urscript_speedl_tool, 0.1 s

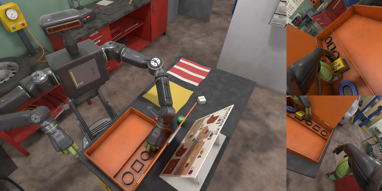R -385 766 384, 0 100 1, 74 1 -67, 77, tips 15 0 124, 24 90 126, 6 94 125, -10 40 66, -21 39 60. L 2 888 454, -2 100 2, 62 0 78, 43, tips 15 -17 124, 23 -75 125, 7 -76 126, -10 -41 64, -21 -38 58. Base. Camera 932, -4 73 68, 100 5 0

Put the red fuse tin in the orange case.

speedl(in_tool([0.180, 0.066, 0.032, -0.02, -0.03, -0.13]), a=5) # right
rq_move(92) # right
set_thumb([0.000, 0.000, 0.000]) # right
set_index([-0.005, -0.011, -0.001]) # right
set_middle([0.000, 0.000, 0.000]) # right
set_ring([0.000, 0.000, 0.000]) # right
set_little([0.000, 0.000, 0.000]) # right
speedl(in_tool([0.004, 0.011, -0.136, -0.01, 0.01, -0.04]), a=5) # left
rq_move(142) # left
set_thumb([0.000, 0.000, 0.000]) # left
set_index([0.000, 0.000, 0.000]) # left
set_middle([0.000, 0.000, 0.000]) # left
set_ring([0.000, -0.001, 0.013]) # left
set_little([0.000, -0.001, 0.009]) # left
set_base([0.000, 0.000, 0.00])
